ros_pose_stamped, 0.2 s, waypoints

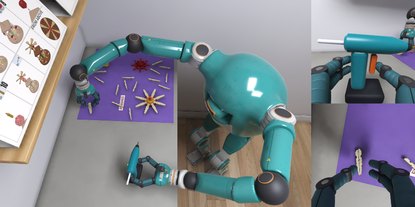R 627 -424 49, 1 -1 -100, -95 32 -1, 22, tips 0 -20 146, 12 19 146, -12 19 146. L 630 28 115, 67 -74 -8, -74 -67 -1, 46, tips 0 33 146, 12 -31 147, -12 -31 147. Base. Camera 742 356 1067, -32 -47 -82, -82 57 -1
right_pose: {position: {x: 0.6272, y: -0.4238, z: 0.0494}, orientation: {x: -0.584, y: 0.812, z: -0.005, w: 0.001}}
right_gripper: {position: 0.0225}
right_thumb: {thumb_x: 0.0000, thumb_y: -0.0203, thumb_z: 0.1460}
right_index: {index_x: 0.0115, index_y: 0.0194, index_z: 0.1461}
right_middle: {middle_x: -0.0115, middle_y: 0.0191, middle_z: 0.1464}
left_pose: {position: {x: 0.6300, y: 0.0277, z: 0.1152}, orientation: {x: 0.671, y: -0.302, z: 0.622, w: 0.269}}
left_gripper: {position: 0.0464}
left_thumb: {thumb_x: 0.0000, thumb_y: 0.0327, thumb_z: 0.1460}
left_index: {index_x: 0.0115, index_y: -0.0306, index_z: 0.1468}
left_middle: {middle_x: -0.0115, middle_y: -0.0311, middle_z: 0.1466}
base: {forward: 0.0000, left: 0.0000, turn_left: 0.000}

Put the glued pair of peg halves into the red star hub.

right_pose: {position: {x: 0.6351, y: -0.4207, z: 0.0374}, orientation: {x: -0.581, y: 0.814, z: -0.001, w: -0.001}}
right_gripper: {position: 0.0226}
right_thumb: {thumb_x: 0.0000, thumb_y: -0.0203, thumb_z: 0.1450}
right_index: {index_x: 0.0115, index_y: 0.0191, index_z: 0.1461}
right_middle: {middle_x: -0.0115, middle_y: 0.0195, middle_z: 0.1465}
left_pose: {position: {x: 0.6299, y: 0.0276, z: 0.1159}, orientation: {x: 0.671, y: -0.302, z: 0.622, w: 0.269}}
left_gripper: {position: 0.0315}
left_thumb: {thumb_x: 0.0000, thumb_y: 0.0271, thumb_z: 0.1452}
left_index: {index_x: 0.0115, index_y: -0.0262, index_z: 0.1456}
left_middle: {middle_x: -0.0115, middle_y: -0.0268, middle_z: 0.1458}
base: {forward: 0.0001, left: 0.0001, turn_left: 0.000}
